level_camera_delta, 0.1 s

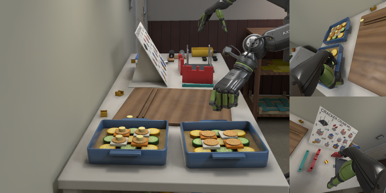R 303 250 1715, 0 100 0, -89 0 47, 96, tips 15 -12 123, 21 106 124, 4 106 125, -13 107 122, -28 104 102. L 241 419 1111, 0 100 0, 84 0 54, 14, tips 17 -25 106, 18 -65 107, 7 -44 74, -10 -40 66, -22 -39 59. Base. Camera 1367, -1 31 95, 100 2 0

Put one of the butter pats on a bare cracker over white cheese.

R500500500500500500500t500500500 L501500525501519501497t500497500i500502500m500500499r500500499l500500499
